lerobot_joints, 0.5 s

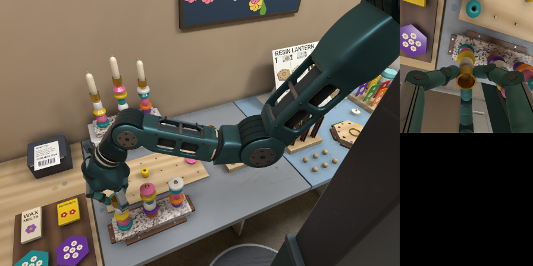R joints -87 21 84 7 -66 170, 92 484 157, 0 -1 -100, 12 -99 1, 25, tips 0 -21 152, 18 10 152, -18 10 152. Torso joints 827. Base. Camera -284 315 730, 73 -7 -68, -7 -100 3
{"j1.pos": -87.2, "j2.pos": 20.9, "j3.pos": 83.9, "j4.pos": 6.9, "j5.pos": -65.9, "j6.pos": 169.6, "grip.pos": 17, "thumb_x.pos": 0.0, "thumb_y.pos": -20.7, "thumb_z.pos": 152.1, "index_x.pos": 17.6, "index_y.pos": 10.2, "index_z.pos": 151.6, "middle_x.pos": -18.1, "middle_y.pos": 10.5, "middle_z.pos": 151.9, "t1.pos": 827.4, "forward.pos": 0.0, "left.pos": 0.0, "turn_left.pos": 0.0}

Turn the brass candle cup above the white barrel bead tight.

{"j1.pos": -82.3, "j2.pos": 24.7, "j3.pos": 77.5, "j4.pos": 30.2, "j5.pos": -76.6, "j6.pos": 129.3, "grip.pos": 20, "thumb_x.pos": 0.0, "thumb_y.pos": -23.4, "thumb_z.pos": 152.2, "index_x.pos": 19.7, "index_y.pos": 11.8, "index_z.pos": 151.9, "middle_x.pos": -20.8, "middle_y.pos": 11.9, "middle_z.pos": 152.1, "t1.pos": 827.4, "forward.pos": 0.0, "left.pos": 0.0, "turn_left.pos": 0.0}
